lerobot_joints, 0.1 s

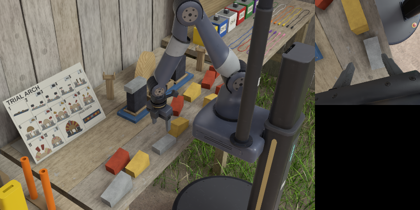R joints -42 41 115 -12 31 -33, 300 186 117, -1 -16 -99, -100 7 0, 69. Torso joints 528. Base. Camera -467 1276 1197, 47 -65 -59, -81 -59 1
{"j1.pos": -42.3, "j2.pos": 41.2, "j3.pos": 114.9, "j4.pos": -12.5, "j5.pos": 30.8, "j6.pos": -32.6, "grip.pos": 63, "t1.pos": 528.2, "forward.pos": 0.0, "left.pos": 0.0, "turn_left.pos": 0.0}

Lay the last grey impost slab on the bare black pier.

{"j1.pos": -45.7, "j2.pos": 45.6, "j3.pos": 114.9, "j4.pos": -13.1, "j5.pos": 27.8, "j6.pos": -27.8, "grip.pos": 63, "t1.pos": 528.2, "forward.pos": -0.1, "left.pos": 0.0, "turn_left.pos": 0.0}
